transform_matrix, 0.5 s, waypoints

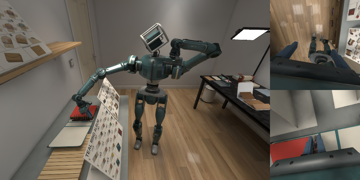R 490 -467 899, -13 36 -93, 94 34 0, 14. L 313 163 1317, 0 0 -100, 0 -100 0, 110. Base. Camera 1178 139 1649, -84 -24 -50, -28 96 2
right matrix: -0.314 0.941 -0.129 0.490 0.871 0.339 0.356 -0.467 0.379 -0.001 -0.925 0.899; gripper: 0.014
left matrix: 1.000 0.002 0.000 0.313 0.002 -1.000 -0.001 0.163 0.000 0.001 -1.000 1.317; gripper: 0.110
base: 0.000 0.000 0.000

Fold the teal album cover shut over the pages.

right matrix: -0.202 0.963 -0.177 0.466 0.928 0.246 0.280 -0.493 0.314 -0.107 -0.943 0.979
